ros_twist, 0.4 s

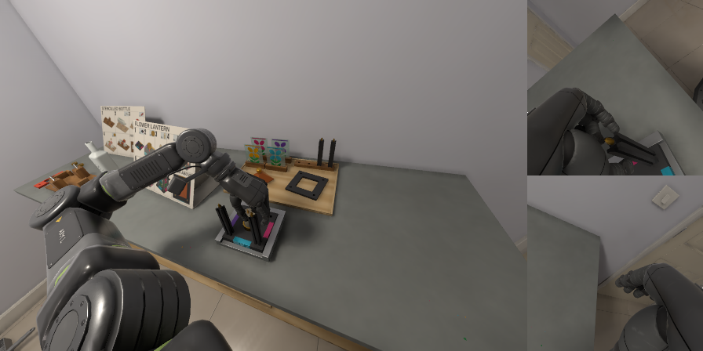R 417 -127 402, 0 0 -100, 100 0 0, 96, tips 15 -12 123, 21 106 124, 4 106 125, -13 107 122, -28 104 102. L 297 303 137, 0 -2 -100, -38 92 -2, 20, tips 15 -22 124, 15 -71 125, 6 -43 74, -10 -41 65, -22 -40 58. Base. Head 44 31. Camera 142 64 493, 52 59 -62, 69 -72 -12

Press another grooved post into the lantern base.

right_twist: {linear: {x: 0.000, y: 0.000, z: 0.000}, angular: {x: 0.00, y: 0.00, z: 0.00}}
right_gripper: {position: 0.096}
right_thumb: {thumb_x: 0.000, thumb_y: 0.000, thumb_z: 0.000}
right_index: {index_x: 0.000, index_y: 0.000, index_z: 0.000}
right_middle: {middle_x: 0.000, middle_y: 0.000, middle_z: 0.000}
right_ring: {ring_x: 0.000, ring_y: 0.000, ring_z: 0.000}
right_little: {little_x: 0.000, little_y: 0.000, little_z: 0.000}
left_twist: {linear: {x: 0.003, y: 0.000, z: 0.065}, angular: {x: 0.00, y: 0.00, z: 0.02}}
left_gripper: {position: 0.020}
left_thumb: {thumb_x: 0.000, thumb_y: 0.000, thumb_z: 0.000}
left_index: {index_x: 0.000, index_y: 0.000, index_z: 0.000}
left_middle: {middle_x: 0.000, middle_y: 0.000, middle_z: 0.000}
left_ring: {ring_x: 0.000, ring_y: 0.000, ring_z: 0.000}
left_little: {little_x: 0.002, little_y: 0.003, little_z: 0.001}
cmd_vel: {linear: {x: 0.000, y: 0.000}, angular: {z: 0.000}}
head: {pan: 0.00, tilt: 0.00}
